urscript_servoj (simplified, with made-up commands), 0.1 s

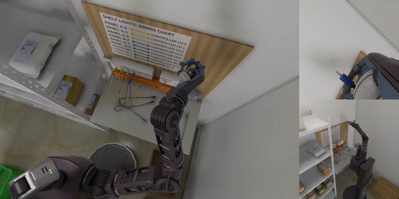R joints 137 56 -85 80 58 -67 130, 553 -350 1552, 93 38 0, 38 -92 -10, 2, tips 15 28 90, 16 48 91, 6 38 54, -9 35 48, -18 35 43. Torso joints 696. Base. Camera 250 -314 1977, 31 10 -94, 31 -95 1
servoj([2.3993, 0.9805, -1.4848, 1.3976, 1.0119, -1.1681, 2.2664])
rq_move(247)
set_thumb([0.015, 0.028, 0.090])
set_index([0.016, 0.048, 0.091])
set_middle([0.006, 0.038, 0.054])
set_ring([-0.009, 0.035, 0.048])
set_little([-0.018, 0.035, 0.043])
set_torso([0.696])
set_base([0.000, 0.000, 0.0000])

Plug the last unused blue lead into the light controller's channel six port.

rq_move(255)
set_thumb([0.015, 0.032, 0.089])
set_index([0.016, 0.045, 0.089])
set_base([0.000, 0.000, 0.0001])
